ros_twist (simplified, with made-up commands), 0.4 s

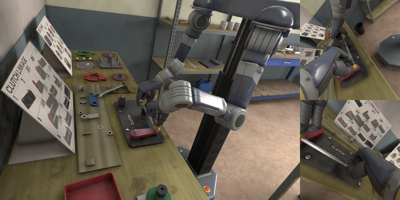R 434 5 45, 17 0 -99, 99 -2 17, 13, tips 15 26 125, 15 66 125, 7 43 74, -10 40 66, -22 39 59. L 434 184 71, 0 -2 -100, 2 100 -2, 0, tips 15 -41 123, 24 -55 126, 6 -53 122, -10 -41 60, -22 -41 54. Base. Camera 743 694 527, -38 -77 -51, -92 36 15

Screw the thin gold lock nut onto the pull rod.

right_twist: {linear: {x: -0.002, y: 0.004, z: 0.004}, angular: {x: 0.01, y: -0.59, z: -0.01}}
right_gripper: {position: 0.013}
right_thumb: {thumb_x: 0.000, thumb_y: 0.000, thumb_z: 0.000}
right_index: {index_x: 0.000, index_y: 0.000, index_z: 0.000}
right_middle: {middle_x: 0.000, middle_y: 0.000, middle_z: 0.000}
right_ring: {ring_x: 0.000, ring_y: 0.000, ring_z: 0.000}
right_little: {little_x: 0.000, little_y: 0.000, little_z: 0.000}
left_twist: {linear: {x: -0.001, y: 0.000, z: 0.000}, angular: {x: 0.00, y: 0.00, z: 0.00}}
left_gripper: {position: 0.000}
left_thumb: {thumb_x: 0.000, thumb_y: 0.000, thumb_z: 0.000}
left_index: {index_x: 0.000, index_y: 0.000, index_z: 0.000}
left_middle: {middle_x: 0.000, middle_y: 0.000, middle_z: 0.000}
left_ring: {ring_x: 0.000, ring_y: 0.000, ring_z: 0.000}
left_little: {little_x: 0.000, little_y: 0.000, little_z: 0.000}
cmd_vel: {linear: {x: 0.000, y: 0.000}, angular: {z: 0.000}}
